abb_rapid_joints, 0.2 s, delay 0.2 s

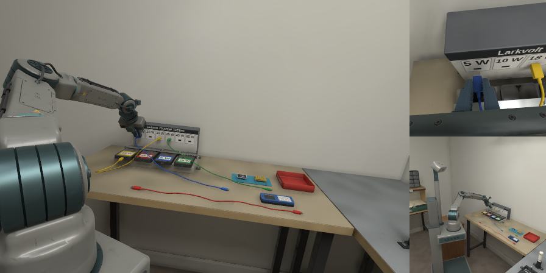R joints -67 68 -68 78 85 39 -34, 710 384 113, 61 21 -76, 32 -95 0, 15. Torso joints 480. Base. Camera -110 -335 401, 89 38 -25, 41 -91 9
MoveAbsJ [-67.3,68.3,-68.0,77.6,85.1,38.7,-33.7], vmax, fine, tool0;
g_MoveTo 14.7;
Set_torso [480.3];
Set_base [0.0,0.0,0.0];

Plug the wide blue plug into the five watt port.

MoveAbsJ [-66.1,69.0,-67.8,75.5,84.5,39.0,-32.6], vmax, fine, tool0;
g_MoveTo 0.0;
Set_base [-0.1,0.0,0.0];
